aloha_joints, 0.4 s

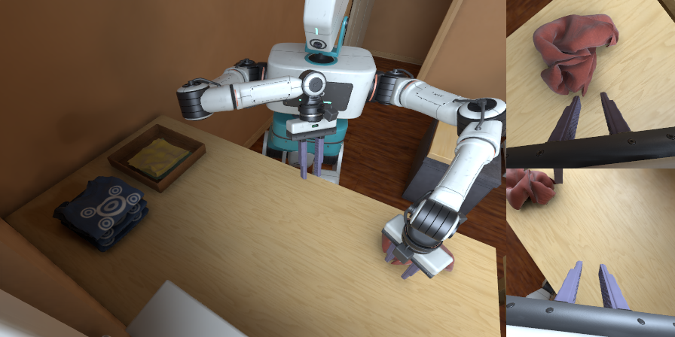R joints 102 18 -78 124 -92 94 -98, 347 9 131, 31 14 -94, 42 -91 0, 34. L joints 107 26 -120 66 -69 88 -16, 548 254 31, -13 16 -98, 77 64 0, 41. Torso joints 207. Base. Camera 906 -67 690, -69 -12 -71, -17 98 0
[1.869, 0.450, -2.100, 1.155, -1.212, 1.534, -0.286, 0.32, 1.774, 0.307, -1.368, 2.167, -1.607, 1.633, -1.708, 0.26, 0.207, 0.000, 0.000, 0.000]

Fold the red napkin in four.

[1.845, 0.448, -2.104, 1.148, -1.220, 1.515, -0.279, 0.32, 1.775, 0.307, -1.368, 2.167, -1.607, 1.633, -1.708, 0.26, 0.207, 0.000, 0.000, 0.000]
